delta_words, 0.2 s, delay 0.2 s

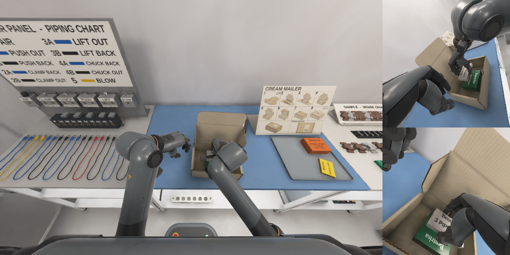R 113 549 308, -4 100 2, 8 -2 100, 43, tips 17 16 124, 26 75 124, 6 76 124, -15 76 121. L -40 463 273, 16 98 14, -74 21 -64, 21, tips 17 -28 124, 25 -65 125, 6 -66 125, -14 -66 121. Base. Head 0 49. Camera 1516, 0 75 66, 100 0 0

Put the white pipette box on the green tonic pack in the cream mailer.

R right 1 down 46 away 7 tipaway 0 close 15t500512498i499493499m500497499r500497499 L right 0 close 1t500500500i500500500m500500500r500500500 B500500500 E500500
